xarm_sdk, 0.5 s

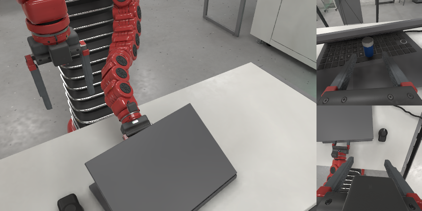R 684 -265 1075, 0 0 -100, 0 -100 0, 80. L 744 -101 800, 90 1 -43, 1 -100 0, 65. Camera 1167 -332 1439, -65 38 -66, 51 86 -1
right.set_servo_cartesian([684.4, -265.4, 1074.6, -179.9, 0.2, 0.0])
right.set_gripper_position(850)
left.set_servo_cartesian([743.8, -100.7, 800.0, 179.8, -64.5, 0.9])
left.set_gripper_position(693)

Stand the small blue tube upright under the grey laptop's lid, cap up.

right.set_servo_cartesian([684.2, -265.4, 1074.7, -179.9, 0.0, 0.0])
left.set_servo_cartesian([633.5, -109.5, 828.3, 180.2, -64.8, 0.8])
left.set_gripper_position(822)
